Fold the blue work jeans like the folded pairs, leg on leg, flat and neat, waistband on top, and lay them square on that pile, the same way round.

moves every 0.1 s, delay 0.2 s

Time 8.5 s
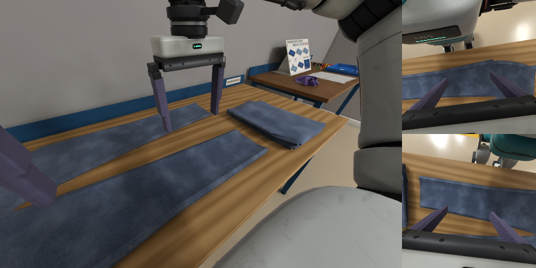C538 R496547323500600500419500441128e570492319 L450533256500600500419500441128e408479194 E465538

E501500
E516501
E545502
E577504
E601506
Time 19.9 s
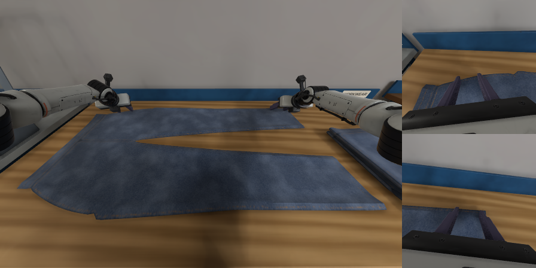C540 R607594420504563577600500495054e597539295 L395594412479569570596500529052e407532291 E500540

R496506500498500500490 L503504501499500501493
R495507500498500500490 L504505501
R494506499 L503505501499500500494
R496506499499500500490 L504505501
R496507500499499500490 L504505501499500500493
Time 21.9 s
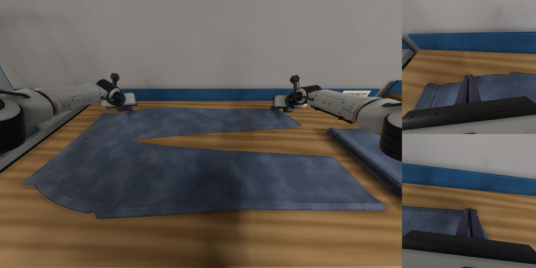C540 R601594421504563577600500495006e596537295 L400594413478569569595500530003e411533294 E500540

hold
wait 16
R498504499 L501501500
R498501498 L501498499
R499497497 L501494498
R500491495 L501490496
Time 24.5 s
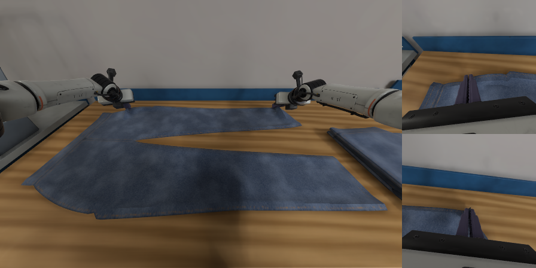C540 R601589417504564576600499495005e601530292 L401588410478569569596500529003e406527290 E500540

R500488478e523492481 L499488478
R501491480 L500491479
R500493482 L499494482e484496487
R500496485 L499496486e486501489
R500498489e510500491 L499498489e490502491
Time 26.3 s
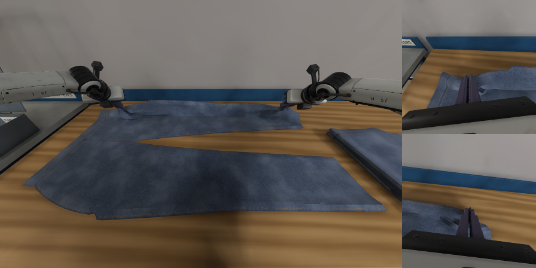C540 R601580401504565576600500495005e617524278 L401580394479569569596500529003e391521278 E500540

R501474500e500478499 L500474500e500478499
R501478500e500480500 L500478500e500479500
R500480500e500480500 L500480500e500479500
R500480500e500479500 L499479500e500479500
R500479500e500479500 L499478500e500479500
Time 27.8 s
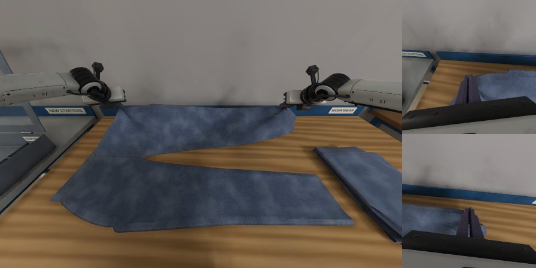C540 R601581401504565576600500495005e617523279 L401581394479569569596500529003e391521278 E500540

hold
hold
hold
hold
hold
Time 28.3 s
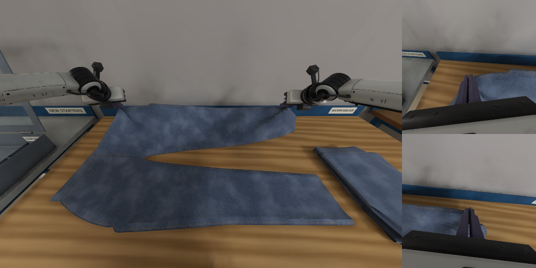C540 R601581401504565576600500495005e617523279 L401580394479569569596500529003e391521278 E500540

hold
hold
hold
hold
hold
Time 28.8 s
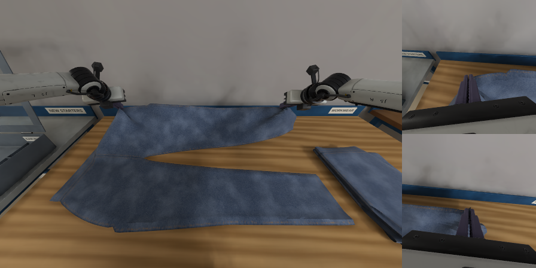C540 R601581401504565576600500495005e617523279 L401580394479569569596500529003e391521278 E500540

hold
hold
hold
hold
hold
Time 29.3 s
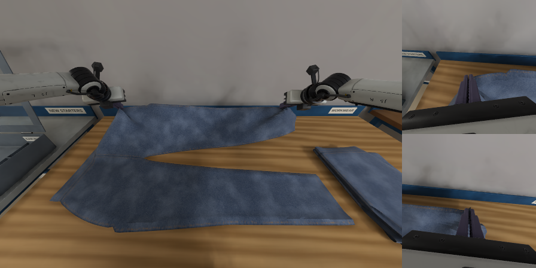C540 R601581401504565576600500495005e617523279 L401580394479569569596500529003e391521278 E500540

hold
hold
hold
hold
hold
hold
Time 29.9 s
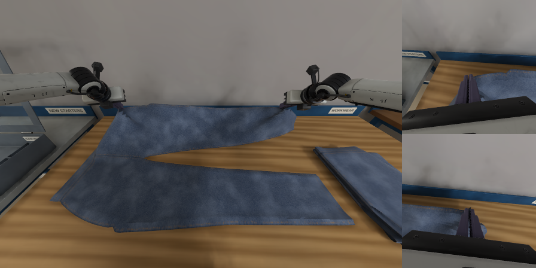C540 R601581401504565576600500495005e617523279 L401580394479569569596500529003e391521278 E500540

hold
hold
hold
R501499496501500500500 L499498496500501500500
R501498491501499500500 L500497493501502500500
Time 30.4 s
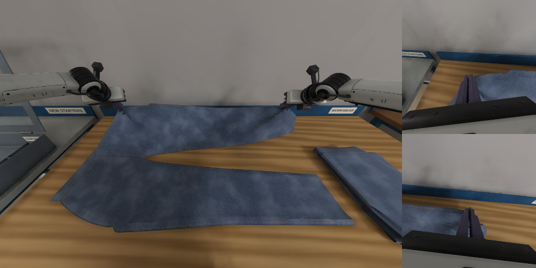C540 R601581401504565576600500495005e617523279 L401580394479569569596500529003e391521278 E500540

R501497489501499500500 L500497491501502500500
R500498488501499500500 L499497490501502501500
R500500488501499500500 L499497490501502501500
R501498486501498500500 L499496488501503500500
R500497484501498500500e513507485 L500496486502503500500
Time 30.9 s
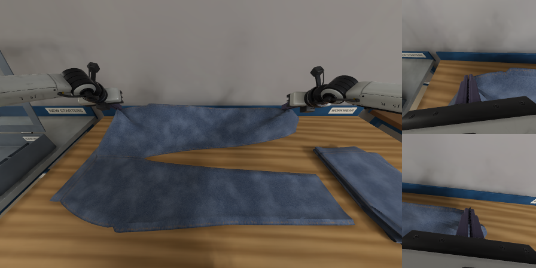C540 R601580396503563578600500496005e620523274 L401579390481568571597500526002e388520274 E500540

R500498482501498500500 L500496485502503501500
R500499481502498500500 L500496483502504501500
R500498479502498500500 L499496481502504500500
R500498476502497500500 L499497479502505500500
R500498474502497500500 L500497477502505501500e484503475
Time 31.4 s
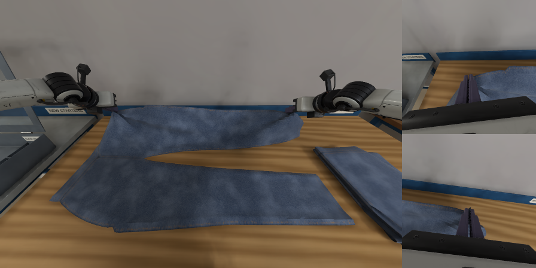C540 R601579387500561579600500500005e628525266 L401577382485565574598500520002e381521266 E500540

R500499471502497500500 L500497473503505501500e484505473
R500500469502497500500 L500498470503506500500
R500502466503497501500 L499498468503507500500
R500503465503496501500 L499498466503507500500
R500504463503496500500 L499498464503507500500
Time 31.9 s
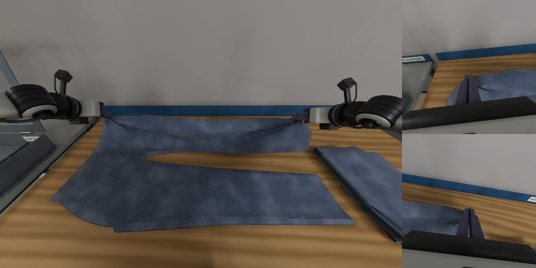C540 R601579372496557582600500505005e636530251 L402576368493561579600500510002e372524251 E500540

R500505461503496500500 L499498463503507501500
R500506460502496500500 L500499463504507500500
R500507460502496500500 L500501462504508500500
R500508459503496500500e496524451 L499505462504508500500
R500509459503495500500e492526448 L499508463504508500500
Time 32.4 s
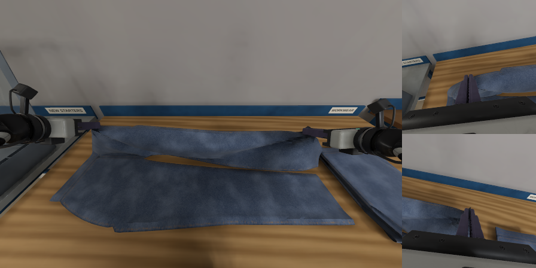C540 R602582351490553584599500511005e641540229 L402575348503555583600499497002e365537228 E500540

R500511460503495501500e488520449 L499510464504508500500
R500513462503496501500 L499512465503507500500
R500513464502496500500 L499514466503507500500
R501513467502497500500 L500514469503506500500
R501513470502497500500 L499514472502505499500
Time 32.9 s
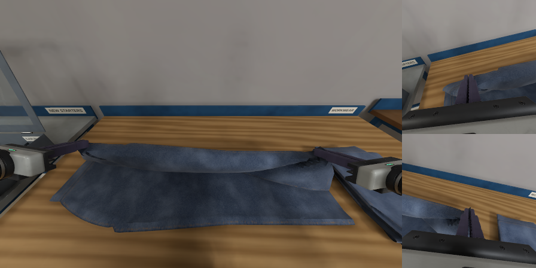C540 R602587329484547587598500518005e636551201 L402581329515549586598500483002e369552202 E500540

R501513472 L499515474501504500500
R501512474501498500500 L499516476501504500500
R500512477501498500500 L499516477502503500500
R501512480501498500500 L498515480502503500500e514501478
R502511482 L499515482501503500500e514506482
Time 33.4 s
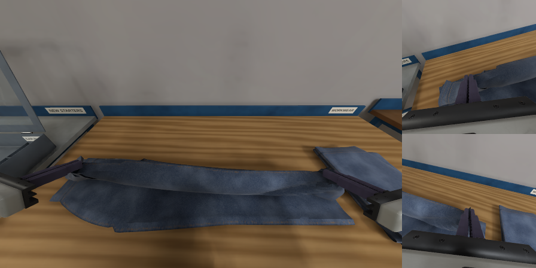C540 R603594314480545587597500523005e629545184 L403589314523546586597500475002e377554183 E500540

R502510484501499500500 L499514485501502500500e513507486
R502509486e504467513 L499514486501502500500e510502488
R501510488501499500500e503478511 L498513487500502500500e508499490
R501508489 L498511489500502500500e506499493
R501507490 L499510490e507502493
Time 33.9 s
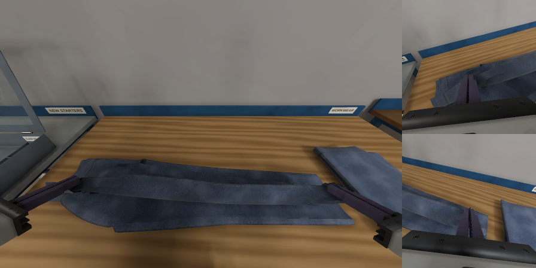C540 R603600305478543587597500525005e629527185 L403597305527543586596500470002e385556173 E500540

R502507491501499500500 L499510491501501500500e508504493
R502507492 L498509492501501500500e507504494
R501506493 L498508493500501500500e506504495
R501504495 L499505495500501500500e504503497
hold
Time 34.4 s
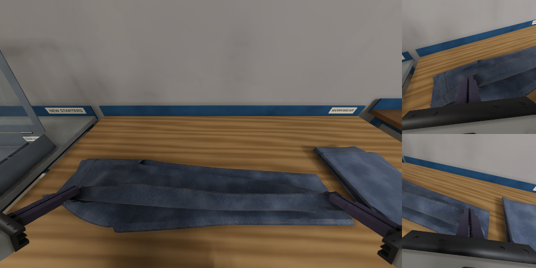C540 R603603300476542588597500526005e630523188 L403602301529542586595500468002e389557170 E500540

R502501500
L498500500
hold
hold
hold
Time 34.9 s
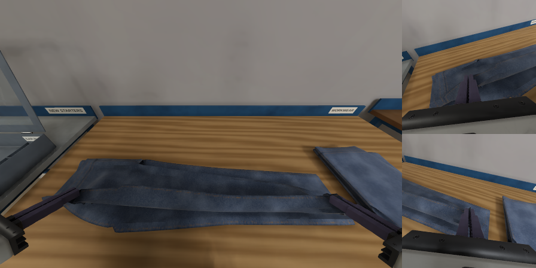C540 R603604299476542588597500526005e630522188 L403603300530542586595500468002e390558169 E500540

hold
hold
hold
hold
hold
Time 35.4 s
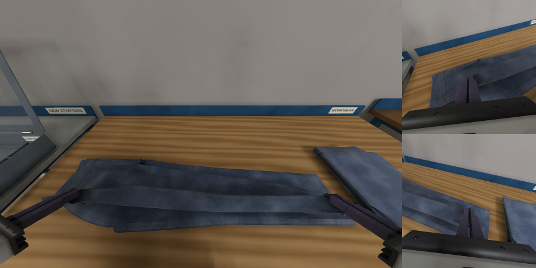C540 R603604299476542588597500526005e630523188 L403603300530542586595500468002e390558169 E500540

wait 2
R502496502 L498496502
R502491505501501500500 L499493504501499500500e493489504
R502489506 L499492506e490485505
R501488506501501500500 L499491506501499500500e491487506
R501487507502501500500 L498489507501499500500e492489506
